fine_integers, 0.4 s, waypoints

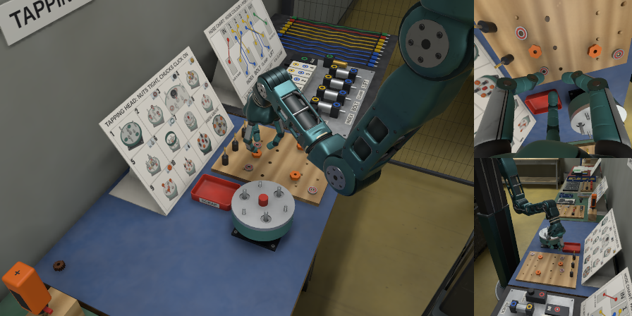R 479 -132 102, -1 1 -100, -85 53 1, 35, tips 0 -26 153, 22 13 153, -22 13 153. Base. Camera -31 573 846, 47 -56 -68, -77 -64 -1
47928,-13191,10197,15267,-27407,-196,3479,0,-2590,15252,2233,1289,15256,-2200,1270,15253,0,0,0

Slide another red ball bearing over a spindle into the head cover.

54181,-20462,6021,13941,-28160,16,3443,0,-2625,15247,2207,1258,15251,-2215,1263,15248,16,-2,4
